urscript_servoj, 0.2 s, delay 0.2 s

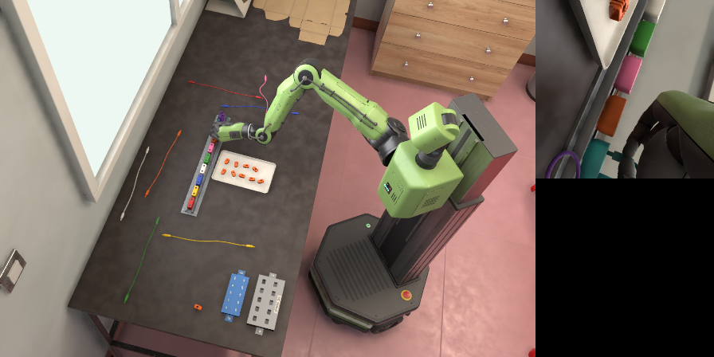R joints -55 129 101 -61 74, 551 -564 57, 22 -92 -32, 97 23 0, 0, tips 17 40 106, 18 57 109, 6 45 62, -10 43 56. Torso joints 498. Base. Camera 943 633 1669, -26 -47 -84, -93 37 7
servoj([-0.9673, 2.2451, 1.7702, -1.0690, 1.2960])
rq_move(255)
set_thumb([0.017, 0.040, 0.106])
set_index([0.018, 0.057, 0.109])
set_middle([0.006, 0.045, 0.062])
set_ring([-0.010, 0.043, 0.056])
set_torso([0.498])
set_base([0.000, 0.000, 0.0000])

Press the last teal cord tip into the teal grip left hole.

servoj([-1.0067, 2.2587, 1.7577, -1.0784, 1.3295])
set_thumb([0.023, 0.067, 0.084])
set_index([0.026, 0.030, 0.085])
set_middle([0.006, 0.045, 0.063])
set_base([0.000, 0.000, 0.0002])
